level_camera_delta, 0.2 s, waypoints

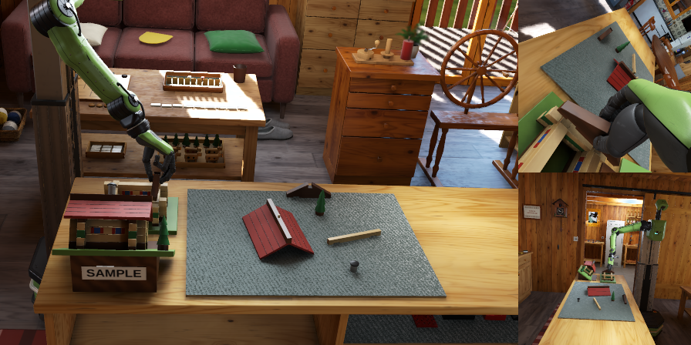R -212 906 1554, -3 96 -29, 99 7 11, 13, tips 15 31 124, 23 61 125, 6 59 126, -10 43 55. Base. Camera 1036, 4 49 87, 100 -8 0

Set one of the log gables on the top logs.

R501510500499500496487t499513496i499496499m500491496r500499500 B500500500
